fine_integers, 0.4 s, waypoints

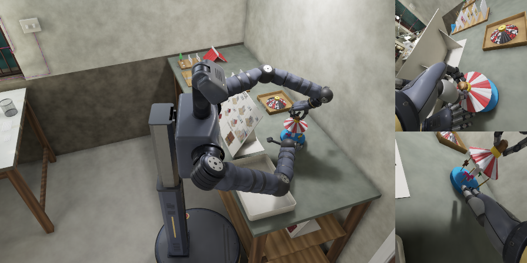R 508 227 3, 3 5 -100, 53 85 6, 29, tips 55 104 74, 27 144 97, 4 153 102, -18 145 97, -40 123 85. L 566 369 165, -1 0 -100, 84 -54 -1, 22, tips 15 -28 124, 24 -65 125, 6 -65 126, -10 -40 66, -21 -39 60. Base. Camera 64 -945 1273, -3 74 -68, 100 1 -3
50823,22709,339,8592,30019,823,2947,5523,10398,7390,2720,14363,9662,390,15326,10192,-1800,14467,9750,-3956,12250,8497,56596,36941,16530,-27532,-15010,57,2178,1530,-2821,12411,2423,-6473,12509,605,-6527,12562,-1005,-4019,6587,-2108,-3936,5966,0,0,0

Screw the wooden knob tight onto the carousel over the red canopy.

50754,22338,-488,8681,30179,71,1438,5522,10401,7388,2724,14359,9668,513,13978,11456,-1796,14394,9800,-3953,12252,8494,56721,37022,16369,-28380,-13571,48,597,1538,-3573,12226,2320,-6155,12433,603,-6094,12426,-1005,-4019,6287,-2108,-3936,5666,0,-1,-5
